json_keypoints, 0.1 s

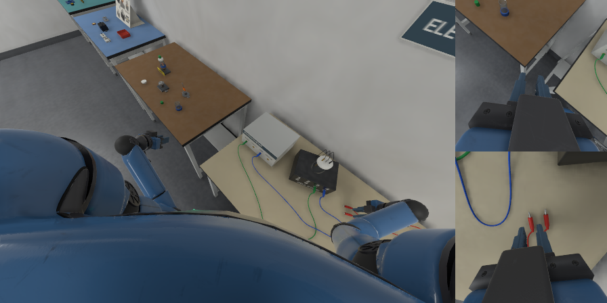R 331 -603 59, 2 17 -98, 100 -9 0, 24. L 443 425 239, 66 -6 -75, -8 -100 0, 24. Base. Camera 94 15 882, 47 11 -87, 22 -98 0
{"right": {"points": [329.0, -623.9, 177.6, 309.8, -600.9, 59.3, 353.2, -605.0, 59.5]}, "left": {"points": [364.3, 431.2, 329.4, 441.4, 402.4, 239.2, 445.1, 446.7, 239.2]}, "base": [0.0, 0.0, 0.000]}

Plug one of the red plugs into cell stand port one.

{"right": {"points": [329.1, -623.7, 173.3, 309.9, -600.9, 55.1, 353.3, -605.1, 55.2]}, "left": {"points": [364.3, 431.0, 329.5, 441.3, 402.1, 239.3, 445.0, 446.5, 239.3]}, "base": [0.2, -0.1, 0.000]}
